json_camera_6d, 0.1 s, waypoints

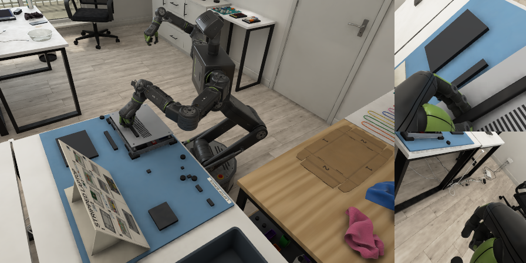R -312 -601 1866, -7 77 63, -59 48 -65, 17, tips 17 24 107, 17 70 108, 7 43 74, -10 40 66, -21 39 59. L -351 -40 1380, -2 75 67, 83 -36 42, 10, tips 16 -34 125, 24 -59 126, 7 -60 125, -10 -43 56, -22 -42 51. Base. Camera 954, 7 -77 -64
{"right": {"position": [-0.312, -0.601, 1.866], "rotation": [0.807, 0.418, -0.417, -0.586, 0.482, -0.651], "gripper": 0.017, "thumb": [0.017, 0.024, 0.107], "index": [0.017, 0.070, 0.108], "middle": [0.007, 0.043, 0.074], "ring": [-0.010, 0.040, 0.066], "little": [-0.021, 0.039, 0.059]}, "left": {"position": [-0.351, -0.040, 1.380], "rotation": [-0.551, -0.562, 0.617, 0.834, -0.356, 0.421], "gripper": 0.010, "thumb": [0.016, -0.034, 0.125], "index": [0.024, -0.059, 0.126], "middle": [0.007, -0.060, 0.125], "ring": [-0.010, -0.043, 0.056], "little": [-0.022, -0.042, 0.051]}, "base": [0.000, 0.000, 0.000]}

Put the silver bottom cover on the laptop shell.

{"right": {"position": [-0.310, -0.601, 1.866], "rotation": [0.807, 0.419, -0.416, -0.586, 0.481, -0.652], "gripper": 0.018, "thumb": [0.017, 0.024, 0.107], "index": [0.018, 0.069, 0.108], "middle": [0.007, 0.043, 0.073], "ring": [-0.010, 0.040, 0.065], "little": [-0.021, 0.039, 0.059]}, "left": {"position": [-0.351, -0.039, 1.381], "rotation": [-0.557, -0.560, 0.613, 0.830, -0.357, 0.429], "gripper": 0.000, "thumb": [0.019, -0.061, 0.114], "index": [0.022, -0.046, 0.120], "middle": [0.006, -0.050, 0.121], "ring": [-0.011, -0.042, 0.056], "little": [-0.021, -0.041, 0.051]}, "base": [0.000, 0.000, 0.000]}
